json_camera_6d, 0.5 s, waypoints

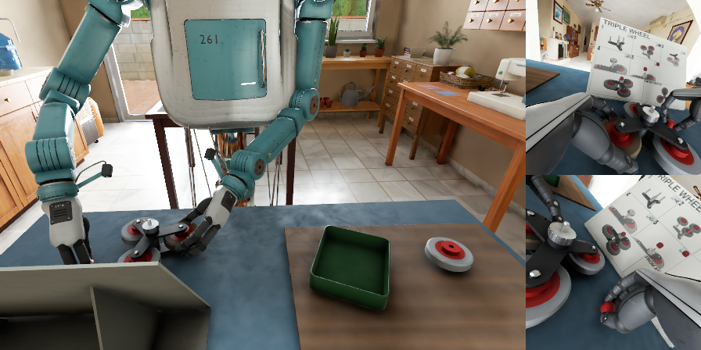R -350 177 561, 1 87 49, 39 44 -81, 14, tips 16 32 124, 24 63 125, 6 60 126. L -171 131 614, -79 60 9, -25 -47 85, 73, tips 16 1 126, 24 -87 125, 7 -88 125. Base. Camera 437, -1 -88 -48
{"right": {"position": [-0.350, 0.177, 0.561], "rotation": [0.922, -0.199, 0.333, 0.388, 0.443, -0.808], "gripper": 0.014, "thumb": [0.016, 0.032, 0.124], "index": [0.024, 0.063, 0.125], "middle": [0.006, 0.060, 0.126]}, "left": {"position": [-0.171, 0.131, 0.614], "rotation": [-0.556, -0.646, -0.522, -0.254, -0.466, 0.847], "gripper": 0.073, "thumb": [0.016, 0.001, 0.126], "index": [0.024, -0.087, 0.125], "middle": [0.007, -0.088, 0.125]}, "base": [0.000, 0.000, 0.000]}

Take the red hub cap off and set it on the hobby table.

{"right": {"position": [-0.350, 0.175, 0.560], "rotation": [0.931, -0.188, 0.313, 0.365, 0.448, -0.816], "gripper": 0.026, "thumb": [0.016, 0.025, 0.124], "index": [0.024, 0.070, 0.125], "middle": [0.006, 0.069, 0.126]}, "left": {"position": [-0.171, 0.131, 0.614], "rotation": [-0.556, -0.646, -0.522, -0.254, -0.466, 0.847], "gripper": 0.058, "thumb": [0.016, -0.026, 0.126], "index": [0.023, -0.072, 0.124], "middle": [0.006, -0.075, 0.123]}, "base": [0.000, 0.000, 0.000]}
